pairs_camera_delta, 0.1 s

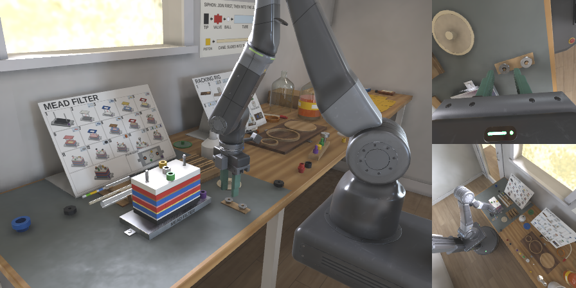R 40 131 979, -3 93 36, 60 30 -74, 38. Base. Camera 522, 3 -93 -36

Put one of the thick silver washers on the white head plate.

position x=+0 y=+5 z=+2 | base forward=+0 left=+0 turn_left=+0.0
